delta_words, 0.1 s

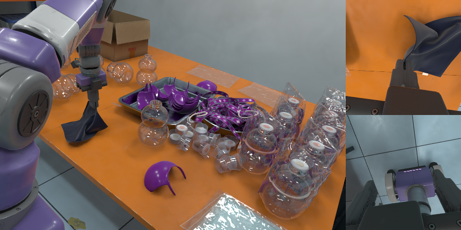R 53 356 -95, 0 100 0, -62 0 -78, 94. L -243 476 840, 3 100 5, -75 6 -66, 2. Camera 1290, 6 50 86, 99 -12 0

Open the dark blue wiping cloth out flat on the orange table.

R right 0 L left 16 up 33 near 14 tipaway 1 ccw 6 tipright 2 close 2
